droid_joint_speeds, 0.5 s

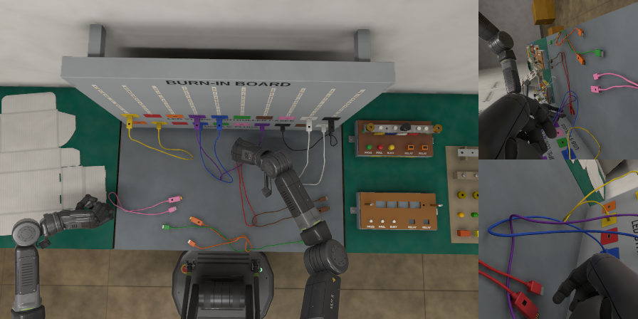R joints 48 19 -51 61 70 -52 -72, 592 -84 49, 37 -4 -93, 9 100 0, 14, tips 15 26 125, 15 67 125, 7 44 74, -10 40 66, -21 39 60. L joints -3 53 9 95 112 -76 -141, 410 355 163, 73 -34 -59, 42 91 0, 16, tips 17 -25 106, 17 -69 108, 6 -43 74, -10 -40 66, -21 -39 60. Torso joints 382. Base. Camera 402 -62 1275, 13 -1 -99, 1 -100 1

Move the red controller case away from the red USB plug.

[-0.05, -0.08, 0.02, -0.19, 0.05, 0.09, -0.18, 0.87, 0.000, -0.003, 0.001, -0.002, 0.003, 0.000, -0.001, 0.000, 0.002, 0.000, 0.000, 0.000, -0.001, 0.000, -0.001, 0.00, 0.00, 0.00, 0.00, 0.00, 0.00, 0.00, 0.83, 0.000, 0.000, 0.000, 0.000, 0.000, 0.000, 0.000, 0.000, 0.000, 0.000, 0.000, 0.000, 0.000, 0.000, 0.000, 0.000, 0.000, 0.000, 0.000]
